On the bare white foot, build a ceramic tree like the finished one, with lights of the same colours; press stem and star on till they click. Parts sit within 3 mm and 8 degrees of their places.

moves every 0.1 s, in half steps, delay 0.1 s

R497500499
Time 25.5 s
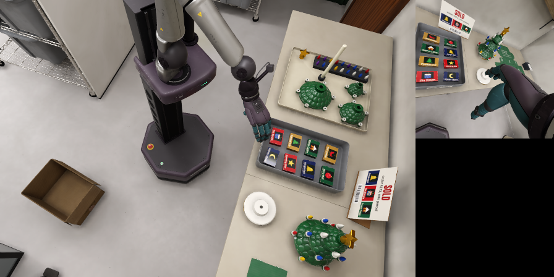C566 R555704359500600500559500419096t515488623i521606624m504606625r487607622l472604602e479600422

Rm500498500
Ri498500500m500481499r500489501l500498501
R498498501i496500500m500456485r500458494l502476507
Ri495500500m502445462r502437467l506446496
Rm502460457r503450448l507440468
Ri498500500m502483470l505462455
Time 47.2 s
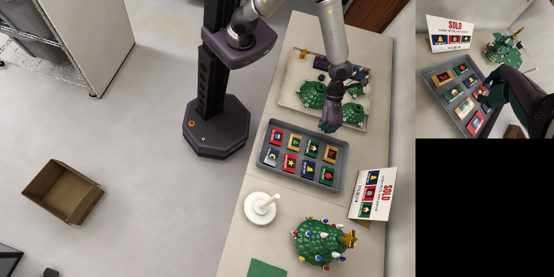C566 R634723371500600500510500400012t515528625i515565625m507544574r490540566l479539559e592614456

R590534613500488500500
R592534612500488500500
R592532612500488500500
R592532612502488499500
R589532611502488499500
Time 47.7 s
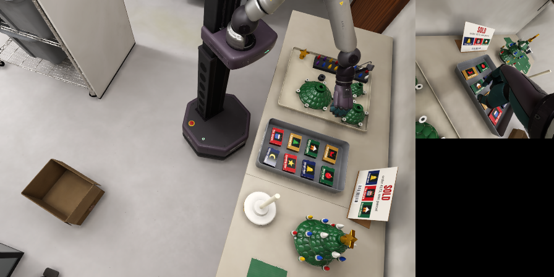C566 R651729392500600499517500401012t515528625i515565625m507544574r490540566l479539559e599617466

R589534611500488500500
R589534611500486500500
R590534613500486500500
R590532613502486499500
R590532613502488499500
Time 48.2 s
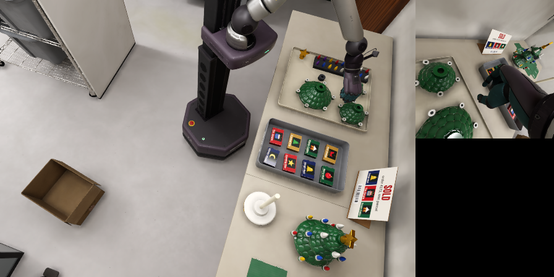C566 R672737417500600500527500404012t515528625i515565625m507544574r490540566l479539559e609625480

R590532613500488500500e534542540
R590534613500488500500
R590534613500488500500
R589532611502488499500
R589532611501488497500
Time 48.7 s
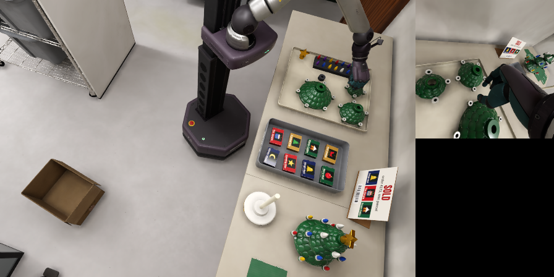C566 R692744440499600500535500406012t515528625i515565625m507544574r490540566l479539559e616634488

R590532613499486498500
R589534611500486500500
R590534613500488500500
R591534610502488499500
R589538611502490499500
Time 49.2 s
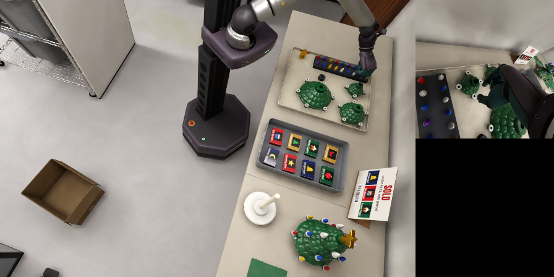C566 R711751463499600500543500410012t515528625i515565625m507544574r490540566l479539559e624649495

R587542608502492499500
R580552601499494498500
R571560587
R546564561
R522558533502498499500
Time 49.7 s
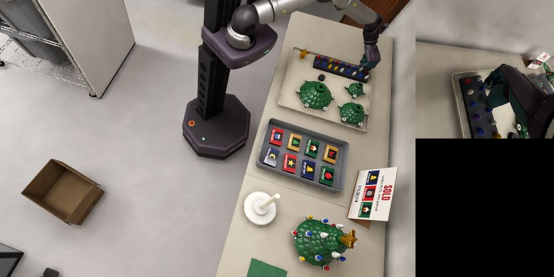C566 R727762482499600499547500412012t515528625i515565625m507544574r490540566l479539559e631673498

R505538511
hold
hold
R497500499
hold
